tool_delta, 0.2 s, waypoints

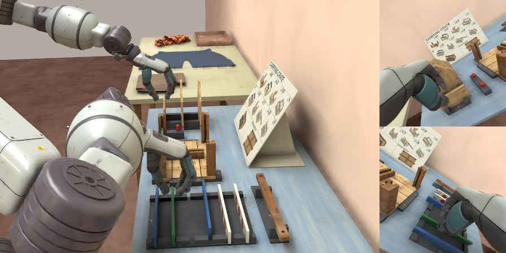R -59 549 941, 7 100 0, 100 -7 5, 15, tips 21 40 154, 30 75 154, 6 75 154. L -119 500 1524, 14 99 1, -99 14 -4, 22, tips 21 -37 154, 30 -79 154, 6 -79 154. Base. Camera 623, -1 38 92, 100 3 0

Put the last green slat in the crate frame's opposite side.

R500499510500500500501t500500500i500500500m499501500 L500500500500500500501t500501499i500500500m500500500 B500500500
